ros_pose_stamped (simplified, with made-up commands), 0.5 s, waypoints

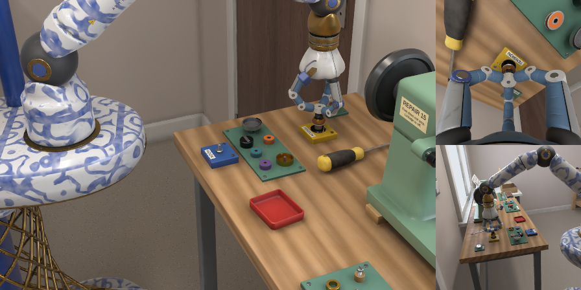R 606 -16 60, 1 0 -100, -42 91 0, 20, tips 0 -18 132, 16 9 132, -15 9 132. Base. Camera 306 -1210 738, 6 85 -53, 100 -8 -3
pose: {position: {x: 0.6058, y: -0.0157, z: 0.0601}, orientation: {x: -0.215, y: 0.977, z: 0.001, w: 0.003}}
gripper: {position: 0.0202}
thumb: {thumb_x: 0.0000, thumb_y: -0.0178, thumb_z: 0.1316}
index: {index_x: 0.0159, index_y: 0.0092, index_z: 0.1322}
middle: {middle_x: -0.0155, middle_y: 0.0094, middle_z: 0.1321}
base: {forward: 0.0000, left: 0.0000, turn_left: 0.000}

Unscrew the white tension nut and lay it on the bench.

pose: {position: {x: 0.6066, y: -0.0180, z: 0.0600}, orientation: {x: -0.688, y: 0.726, z: -0.001, w: 0.003}}
gripper: {position: 0.0054}
thumb: {thumb_x: 0.0000, thumb_y: -0.0102, thumb_z: 0.1266}
index: {index_x: 0.0022, index_y: 0.0002, index_z: 0.1222}
middle: {middle_x: -0.0032, middle_y: 0.0032, middle_z: 0.1239}
base: {forward: 0.0001, left: 0.0000, turn_left: 0.000}
